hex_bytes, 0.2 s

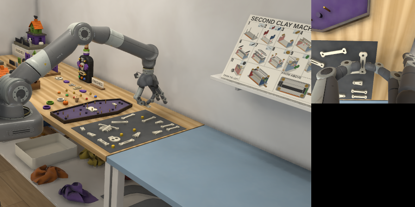R 2 727 2017, 0 100 0, 76 0 65, 8, tips 0 -17 158, 30 113 166, 0 14 160, -30 113 166. Base. Camera 786, 3 34 94, 100 -7 0

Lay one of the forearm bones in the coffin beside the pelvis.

800800800800800800FFF8008008008007E38148008008008007E3814800800800
